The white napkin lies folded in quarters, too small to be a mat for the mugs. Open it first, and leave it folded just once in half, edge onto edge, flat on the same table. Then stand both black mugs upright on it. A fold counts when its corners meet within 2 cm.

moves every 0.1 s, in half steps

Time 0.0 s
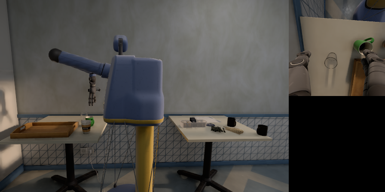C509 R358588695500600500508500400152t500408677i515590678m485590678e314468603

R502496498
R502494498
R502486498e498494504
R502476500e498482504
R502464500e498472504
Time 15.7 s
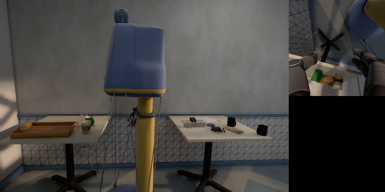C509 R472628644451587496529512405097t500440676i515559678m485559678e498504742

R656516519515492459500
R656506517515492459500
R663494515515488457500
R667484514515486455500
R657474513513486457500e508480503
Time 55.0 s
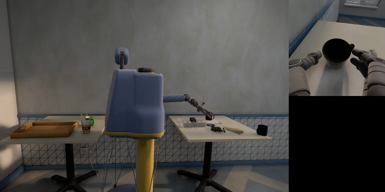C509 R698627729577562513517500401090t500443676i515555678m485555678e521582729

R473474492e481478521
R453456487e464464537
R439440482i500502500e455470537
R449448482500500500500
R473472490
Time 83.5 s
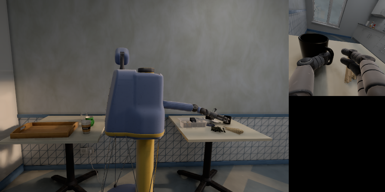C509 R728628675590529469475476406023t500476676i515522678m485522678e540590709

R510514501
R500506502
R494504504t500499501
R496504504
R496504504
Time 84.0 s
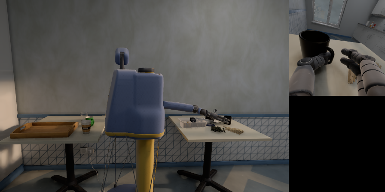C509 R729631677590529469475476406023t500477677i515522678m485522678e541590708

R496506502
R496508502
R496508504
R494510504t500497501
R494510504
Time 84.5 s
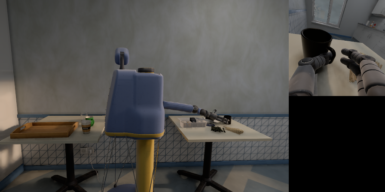C509 R728632678590529469475477406020t500480676i515522678m485522678e541590708

Rt500494501
Rt500493501
hold
Rt500493502
Rt500493502
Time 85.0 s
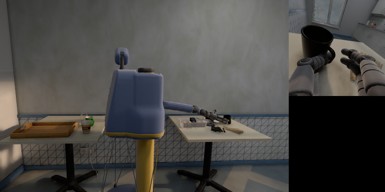C509 R728632678590529469475477406023t500477676i515522678m485522678e541591708

R498502500
hold
hold
R499490492500498500500
R501482486502496500500
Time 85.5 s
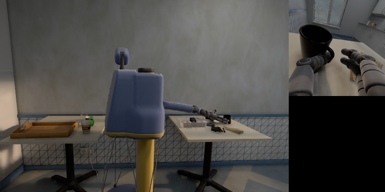C509 R728632678591530470476477406027t500472677i515522678m485522678e541591708

R498484476512496493500
R496492472525500486500t500501500
R494500478531504488500
R497500490534506496500t500504499e506492498
R498500496532504504500t500504499e514478501
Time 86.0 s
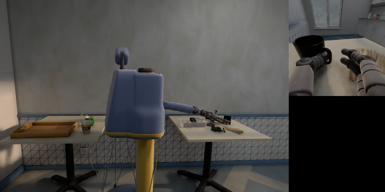C509 R728632674592530475473502404027t500472678i515522678m485522678e540590709

R498500496531504512500t500504499
R498498498529502520500t500504499
R498498498528502524500e535466485
R498498498526500528500t500503499e538472475
R498498498522498531500e546470467
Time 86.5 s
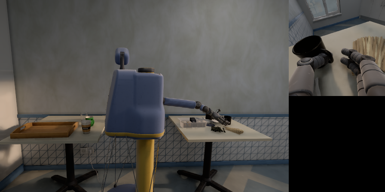C509 R728633674584552484469521407023t500476676i515522678m485522678e546581708

R500496498516494531500
R500494498508490528500e549480454
R502494498498482526500e548498442
R502494498488476525500e549506434
R504492496482474523500e547502432
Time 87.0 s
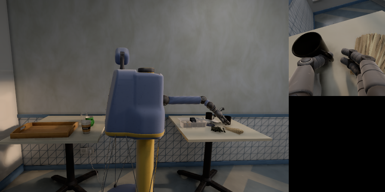C509 R728633674571570494478514403022t500477676i515522678m485522678e557578697

R504494498479474518500t500499500e540502441
R504494498477476514500
R502494500475478510500e525496462
R500494500472480504500
R500494502470482500500t500499501
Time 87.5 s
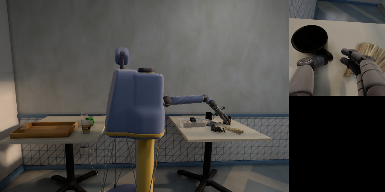C509 R729632674566575490497490401023t500476676i515522678m485522678e562578687

R500492504468484498500e504492500
R500494504466484498500e502488504
R498494504466486498500
R498494504470488498500e502496502
R498496502480494499500
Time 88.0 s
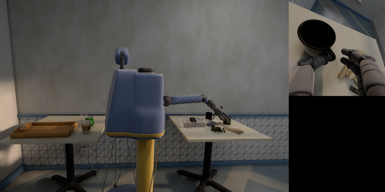C509 R730630675568570478509462408023t500477677i515522678m485522678e562578688

hold
Rt500499500
hold
R498498498498498498500
R498498500487498493500e487510509
R496496502475496486500e478520524
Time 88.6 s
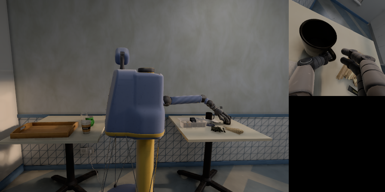C509 R730630675569568475510457410023t500476677i515522678m485522678e561578690

R494494504471498480500t500499500
R492496505474500476500e460538533
R492496503480502469500e451540540
R490496501483502465500e447542540
R490498497491502465500t500499500e452540531
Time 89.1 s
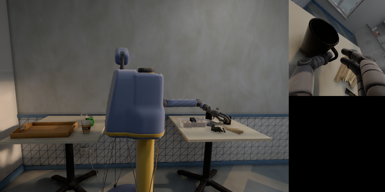C509 R729629676582544463498438422024t500476677i515522678m485522678e549588700

R492498495504502468500e460530525
R492498495514500469500e465528520
R491500493518500469500e471530512
R491500493524500470500t500501500e476528506
R493500492528500476500e486520501
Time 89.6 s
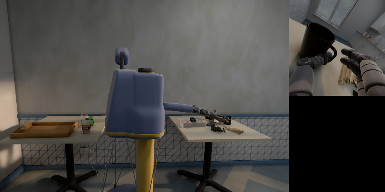C509 R728630675591525466482451415025t500474677i515522678m485522678e540595706

R497500492531500482500t500502499
R497500492531500486500
R497498492533502490500t500502499
R498500494536502493500t500502500
R498500496534502496500t500502500
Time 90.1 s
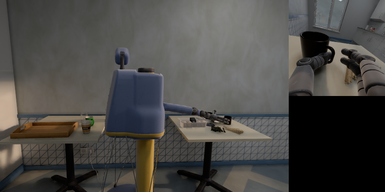C509 R728631674593523472476480405024t500476676i515522678m485522678e538594708

R498500496534504500500
R500496498534504504500e512484499
R500498498534504506500
R500500494531504512500
R500494496529504518500
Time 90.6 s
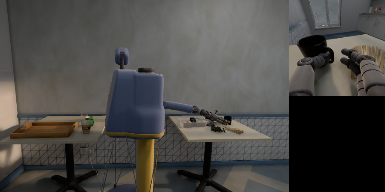C509 R728632674591534477473509404023t500477676i515522678m485522678e541588709

R500496496528504524500
R500496498526500526500t500499500
R500494498524498528500
R500494498520496531500e549474458
R502492498512490531500e550500440
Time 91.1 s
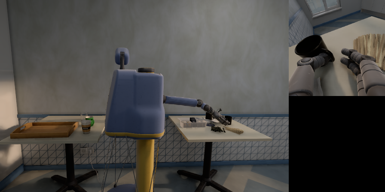C509 R728632674581558487469524408023t500477676i515522678m485522678e550576706

R500496496504484530500t500499501e551506434
R500494496496480526500e549504434
R500494498488476523500t500499501e546504435
R500494500481474517500t500499500
R500494500477476512500e529500458
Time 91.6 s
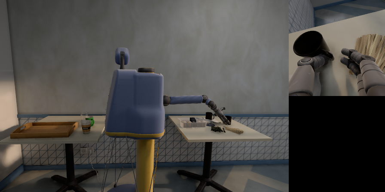C509 R728632674568574496481512402024t500476677i515522678m485522678e560577691

R498494502474478508500
R498496504472478506500
R498492504472480502500
R496494504470484500500e500494502
R496494506468484498500
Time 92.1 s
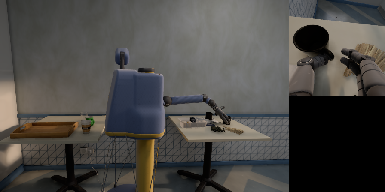C509 R728631675566575489499486401024t500476677i515522678m485522678e562578688

R497494508468486498500t500499500e497492508
R496496506468486498500e499490508
R495496508470488498500
R491496509480494499500e495496508
R487498511e495492512
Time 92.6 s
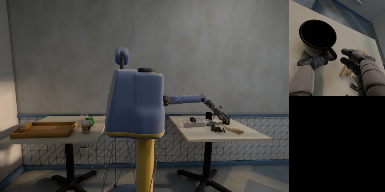C509 R728630677568570477509461408023t500477676i515522678m485522678e560577692

R485498515e491492515
R485498515t500497501e493494513
R489498511e497492508
Rt500496501
hold
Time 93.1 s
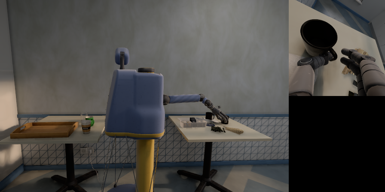C509 R725630680568570477509460409022t500478676i515522678m485522678e558576696

Rt500495502
hold
R498500496
hold
R502500496496498496500
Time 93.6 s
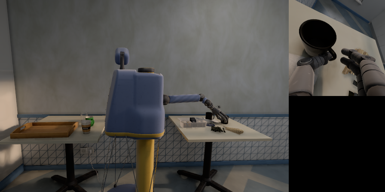C509 R725630680568570477509460409024t500476677i515522678m485522678e558576696

R508500493485498489500e492512505
R513498491477498482500e487520509
R515500491472500478500t500498500e483522509
R511500491474500478500t500499500e483526509
R510500493480502479500t500499500e486520507
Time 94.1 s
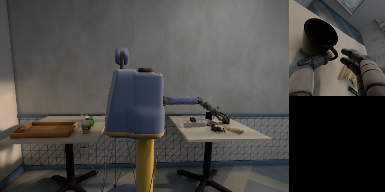C509 R729629679577554467505443418025t500474677i515522678m485522678e553581700

R507500491485502481500e490518503
R507500491485502483500t500500501e492520495
R505500492485502483500t500501500e494520494
R505502492485500481500e494524494
R502502494490500479500
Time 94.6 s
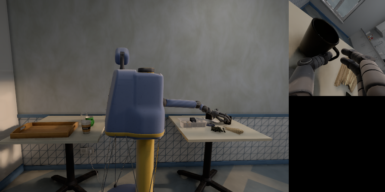C509 R731629678584537460495432426024t500476677i515522678m485522678e549586701

R494502496504500476500
R488500501518500473500
R482500505524498472500
R482500505526498474500
R484500505528498476500
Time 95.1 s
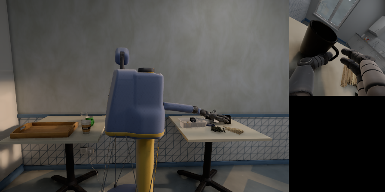C509 R729630679591523465481446418024t500475677i515522678m485522678e541594705

R486498505531498482500
R488500503533500488500
R490496503529500490500t500501499
R492496501518500495500
R496498498
